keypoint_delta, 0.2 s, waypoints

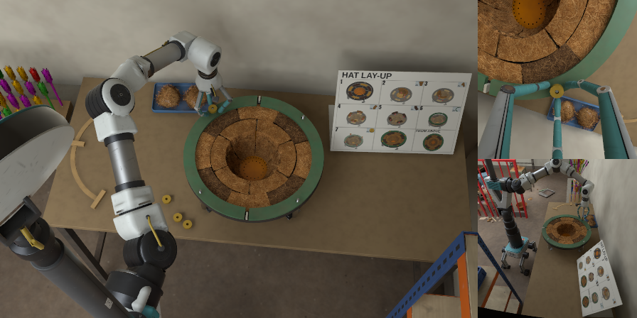R -126 1609 1058, 0 100 0, -97 0 23, 37, tips 0 -25 200, 22 12 199, -21 12 199. Base. Camera 1748, -2 88 47, 100 2 0

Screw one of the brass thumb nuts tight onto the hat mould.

R501499500491501534506501465t500500500i500500500m500500500 B500500500
